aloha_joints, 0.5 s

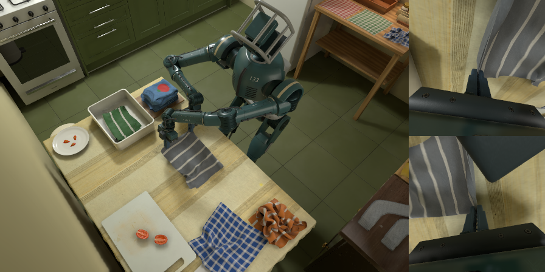R joints 68 39 -85 123 56 -86 79, 395 -96 828, 26 7 -96, 9 -99 -5, 4. L joints 89 -15 -114 45 92 -71 -113, 562 -88 828, 23 8 -97, -9 99 6, 3. Torso joints 347. Base. Camera 958 734 2180, -36 -45 -82, -79 62 1
[1.559, -0.266, -1.981, 0.783, 1.606, -1.233, -1.973, 0.03, 1.181, 0.673, -1.490, 2.142, 0.969, -1.495, 1.373, 0.04, 0.347, 0.000, 0.000, 0.000]

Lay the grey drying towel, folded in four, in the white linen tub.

[1.684, -0.194, -1.887, 0.878, 1.663, -1.327, -2.039, 0.03, 1.324, 0.634, -1.395, 2.165, 1.167, -1.648, 1.439, 0.04, 0.348, 0.000, 0.000, 0.000]
